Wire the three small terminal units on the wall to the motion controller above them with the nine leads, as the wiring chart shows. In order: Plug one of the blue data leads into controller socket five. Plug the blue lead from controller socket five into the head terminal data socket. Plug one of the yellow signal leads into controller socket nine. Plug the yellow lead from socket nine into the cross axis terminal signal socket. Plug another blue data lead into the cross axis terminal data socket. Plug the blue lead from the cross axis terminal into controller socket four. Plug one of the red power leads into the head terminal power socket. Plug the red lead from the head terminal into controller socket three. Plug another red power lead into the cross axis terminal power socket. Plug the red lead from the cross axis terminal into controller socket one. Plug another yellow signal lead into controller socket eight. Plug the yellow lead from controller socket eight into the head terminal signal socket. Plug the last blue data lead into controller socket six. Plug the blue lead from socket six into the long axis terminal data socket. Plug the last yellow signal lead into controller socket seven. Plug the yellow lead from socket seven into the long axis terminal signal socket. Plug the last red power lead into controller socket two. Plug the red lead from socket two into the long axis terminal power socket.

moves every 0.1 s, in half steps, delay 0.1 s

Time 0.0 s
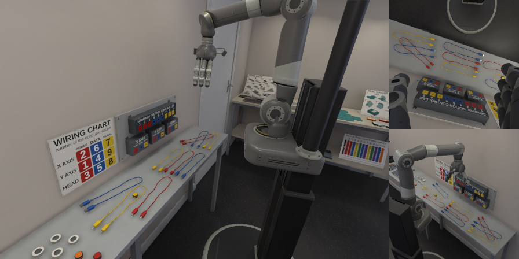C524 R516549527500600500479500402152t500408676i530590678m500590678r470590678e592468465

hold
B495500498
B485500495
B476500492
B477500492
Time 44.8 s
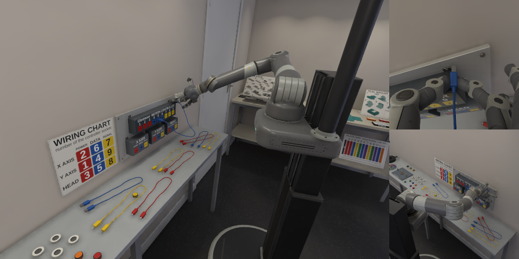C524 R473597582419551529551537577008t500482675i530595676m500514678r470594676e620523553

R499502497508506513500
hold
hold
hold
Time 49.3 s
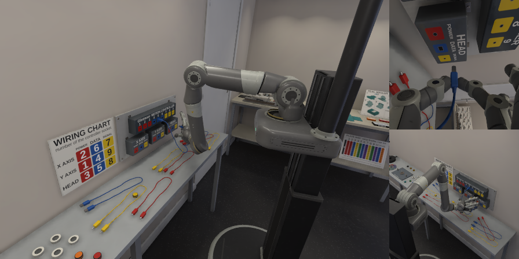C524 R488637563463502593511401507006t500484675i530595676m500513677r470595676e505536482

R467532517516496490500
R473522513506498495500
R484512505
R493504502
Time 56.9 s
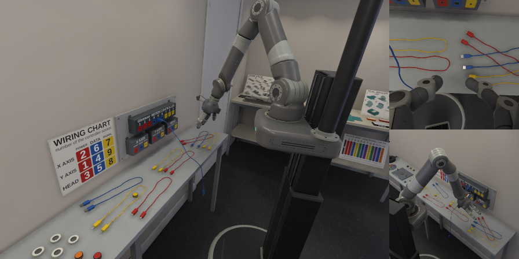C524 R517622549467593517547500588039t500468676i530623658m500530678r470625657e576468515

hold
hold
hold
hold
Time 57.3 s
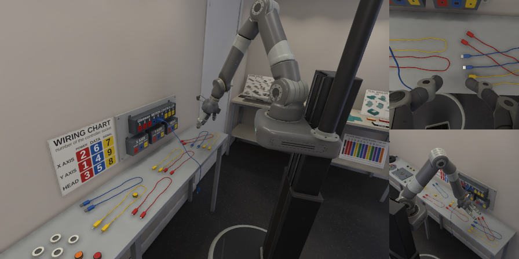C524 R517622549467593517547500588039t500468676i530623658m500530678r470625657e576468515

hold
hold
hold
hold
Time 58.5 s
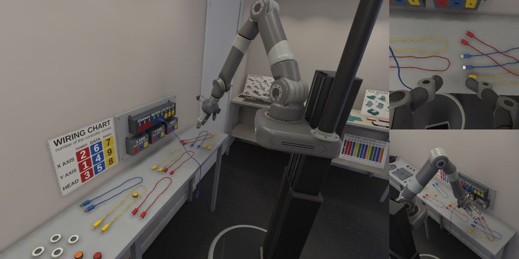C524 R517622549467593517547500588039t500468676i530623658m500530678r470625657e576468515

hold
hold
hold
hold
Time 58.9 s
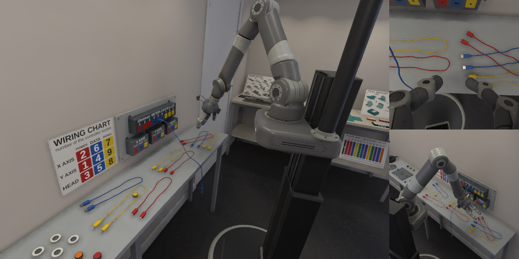C524 R517622549467593517547500588039t500468676i530623658m500530678r470625657e576468515

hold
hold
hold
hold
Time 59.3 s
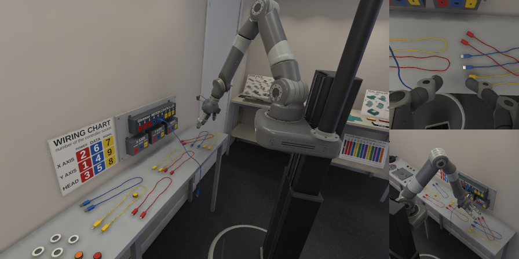C524 R517622549467593517547500588039t500468676i530623658m500530678r470625657e576468515

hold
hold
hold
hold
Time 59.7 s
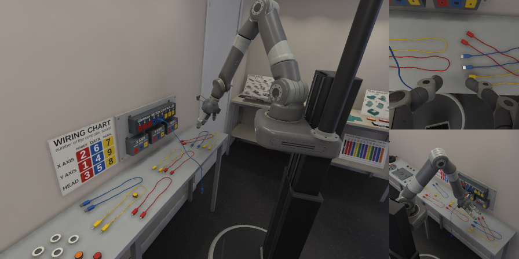C524 R517622549467593517547500588039t500468676i530623658m500530678r470625657e576468515

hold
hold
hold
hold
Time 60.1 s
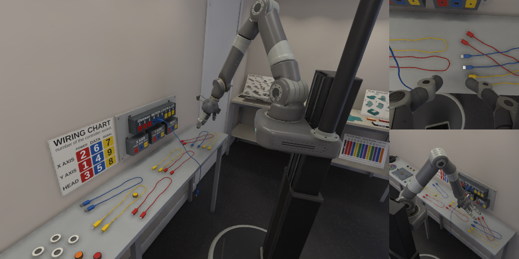C524 R517622549467593517547500588039t500468676i530623658m500530678r470625657e576468515

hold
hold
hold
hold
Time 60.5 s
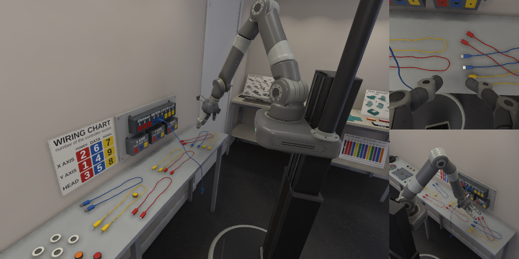C524 R517622549467593517547500588039t500468676i530623658m500530678r470625657e576468515

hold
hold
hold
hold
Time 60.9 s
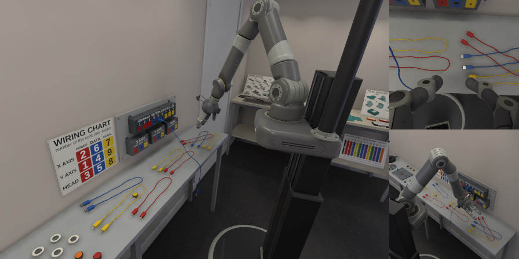C524 R517622549467593517547500588039t500468676i530623658m500530678r470625657e576468515

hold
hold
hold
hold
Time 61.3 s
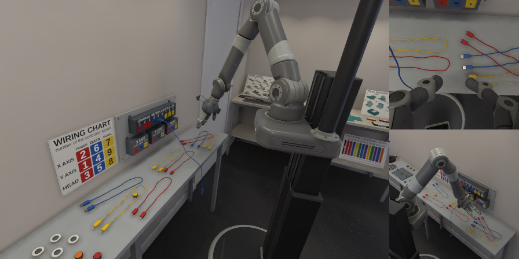C524 R517622549467593517547500588039t500468676i530623658m500530678r470625657e576468515

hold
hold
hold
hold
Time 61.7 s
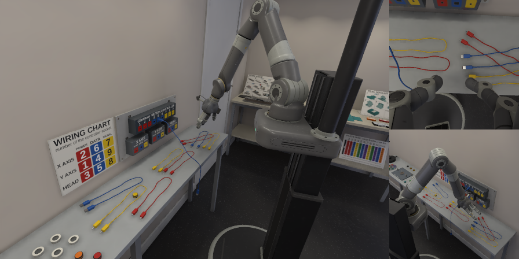C524 R517622549467593517547500588039t500468676i530623658m500530678r470625657e576468515

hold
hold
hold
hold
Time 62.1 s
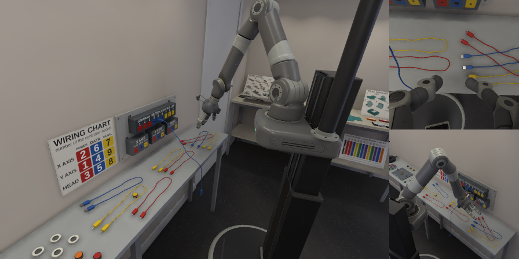C524 R517622549467593517547500588039t500468676i530623658m500530678r470625657e576468515

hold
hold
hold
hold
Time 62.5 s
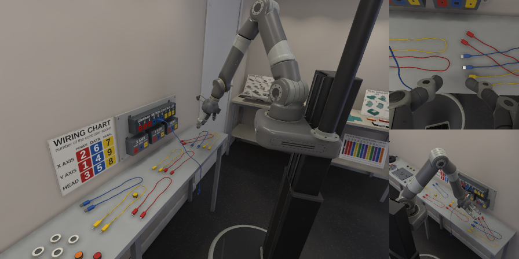C524 R517622549467593517547500588039t500468676i530623658m500530678r470625657e576468515

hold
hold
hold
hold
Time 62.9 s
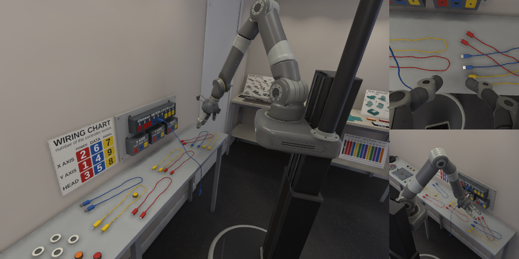C524 R517622549467593517547500588039t500468676i530623658m500530678r470625657e576468515

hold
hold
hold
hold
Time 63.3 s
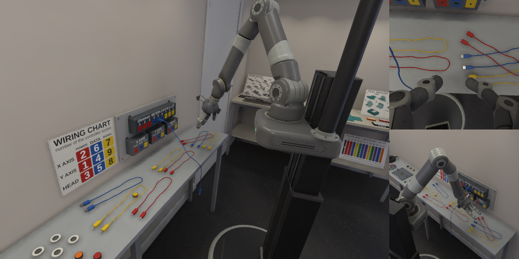C524 R517622549467593517547500588039t500468676i530623658m500530678r470625657e576468515

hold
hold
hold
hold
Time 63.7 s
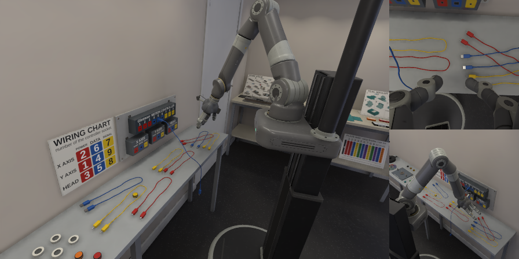C524 R517622549467593517547500588039t500468676i530623658m500530678r470625657e576468515

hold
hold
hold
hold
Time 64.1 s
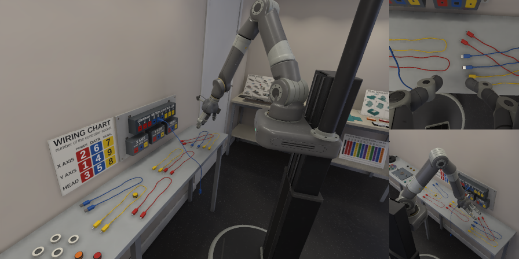C524 R517622549467593517547500588039t500468676i530623658m500530678r470625657e576468515

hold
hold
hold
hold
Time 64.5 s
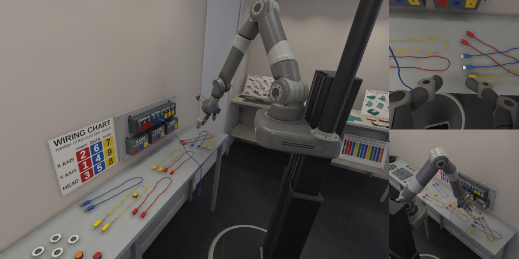C524 R517622549467593517547500588039t500468676i530623658m500530678r470625657e576468515

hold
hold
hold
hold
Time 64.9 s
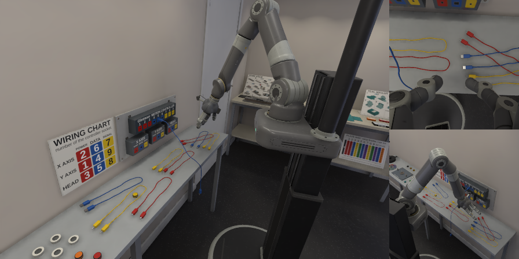C524 R517622549467593517547500588039t500468676i530623658m500530678r470625657e576468515

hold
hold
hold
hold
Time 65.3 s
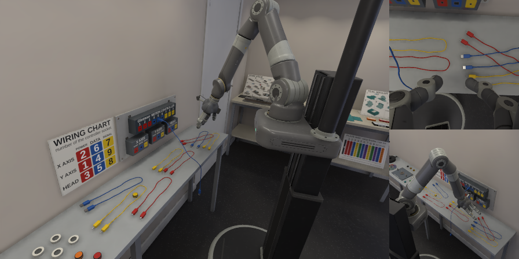C524 R517622549467593517547500588039t500468676i530623658m500530678r470625657e576468515

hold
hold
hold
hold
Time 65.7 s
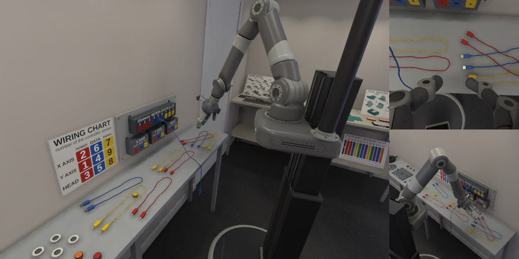C524 R517622549467593517547500588039t500468676i530623658m500530678r470625657e576468515

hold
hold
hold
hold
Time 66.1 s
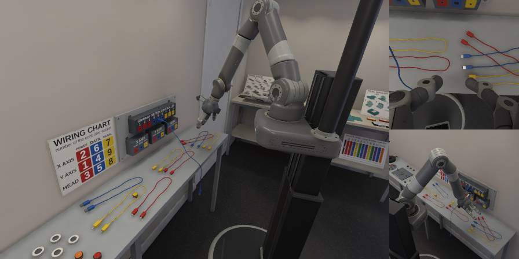C524 R517622549467593517547500588039t500468676i530623658m500530678r470625657e576468515

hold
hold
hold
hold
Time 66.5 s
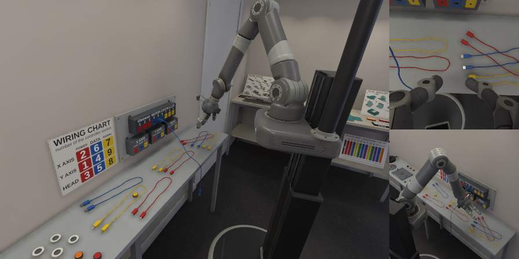C524 R517622549467593517547500588039t500468676i530623658m500530678r470625657e576468515

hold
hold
R508504496499508497500
R518510491495518494500m500499500
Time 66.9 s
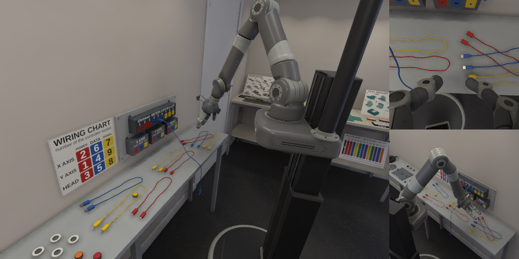C524 R518622549467593518548500588039t500468676i530623658m500530678r470625657e576468515

R526518485493526489500
R535524482492536487500
R544528478490544486500t500504499i500500499m500494498r500498501
R551530476486548483500t500502500i500502498m500499500r500500499
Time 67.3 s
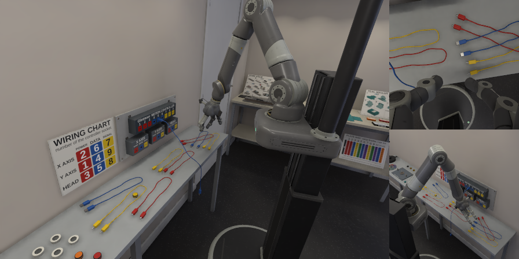C524 R524626545479596518567501574038t500468676i530623658m500529678r470624657e567468510

R553532477484550485500t500505499i500501499m500492498r500498501
R553532479481552486500t500501501i500504496m500501501r500502499
R555534477481552488500t500504499i500502498m500493498r500500501
R555534477480550490500t500499500i500504497m500502501r500501499
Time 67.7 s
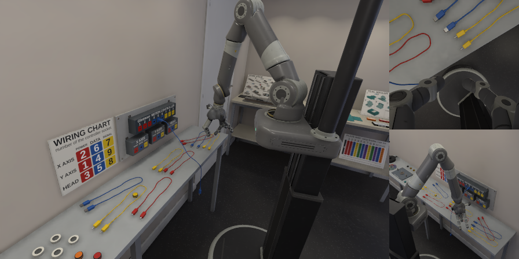C524 R537633540494599510591501542031t500471675i530621660m500525677r470625657e557470506

R555534477480550492500t500500501i500503497
R553534479478550495500t500499501i500504496
R548540479478548497500t500503500i500500499m500496500r500502498
R542544480477548499500t500501500i500502499m500500501r500503497
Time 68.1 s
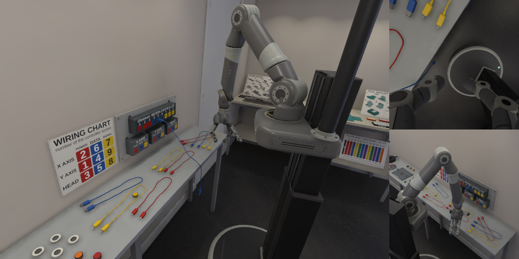C524 R549641534500600494600501504031t500471676i530623658m500526678r470620661e555476513

R531548480477548501500r500503497
R521554479476546503500
R513560479475544505500m500501500r500503497
R507564479475544505500r500503497
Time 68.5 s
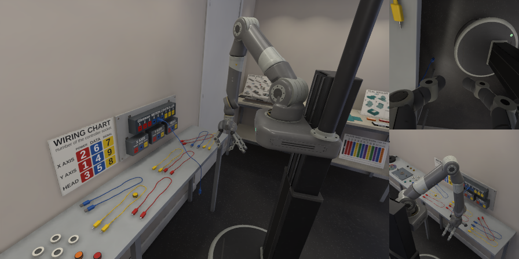C524 R555653529493597477595499467029t500473676i530625657m500525678r470618663e561486528

R498570480477544507500r500503497e562584582
R494574479478544510500e579592581
R494576479477546512500r500505496
R492576479479544514500r500506495
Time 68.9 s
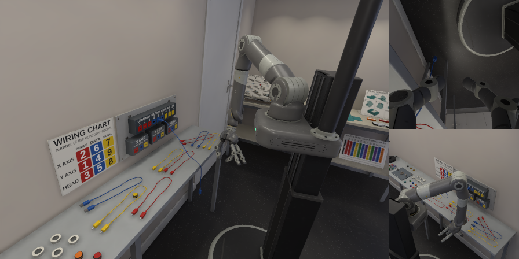C524 R554667525480592466581495441030t500472676i530625657m500525678r470616665e573505545

R490574478480544517500
R488574477482544517500r500505496
R479576481486540517500r500505496
R467574484491532516500r500505496e605622507
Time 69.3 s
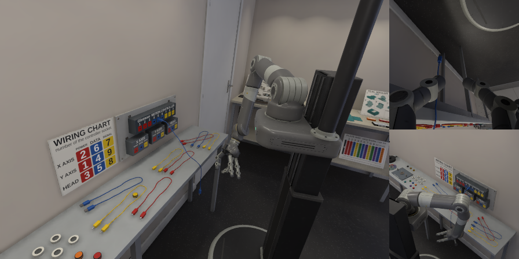C524 R550686519455581462554491416030t500472676i530625657m500525678r470620661e596530557

R457564489495520511500r500504497e561602498
R451554495499510504500
R448548498
R450542499
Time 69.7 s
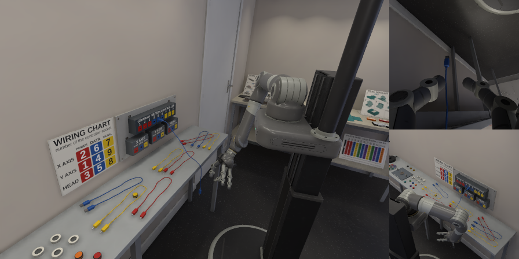C524 R542699517445576465543490410030t500472676i530625657m500525678r470624658e608552557

R462530501
R475520501
R487510500
hold
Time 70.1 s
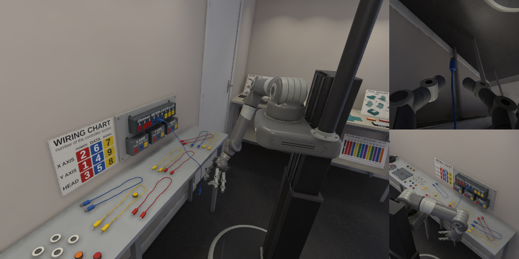C524 R533706517446576466543490410030t500472676i530625657m500525678r470624658e601560557

hold
hold
R491514495499498502500t500501500m500498500
R483528488499494504500t500500501m500499500
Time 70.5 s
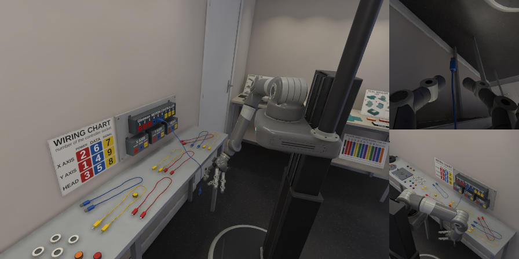C524 R532706517445576466543490410030t500472676i530625657m500525678r470624658e601561556

R478540485499490504500t500505499i500498502m500492498r500499500
R475542486499490504500t500502500i500499500m500499500r500501499
R476538484499494502500t500505498i500498502m500493498r500500499
R479532485500496500500t500500501i500501499m500502501r500503497
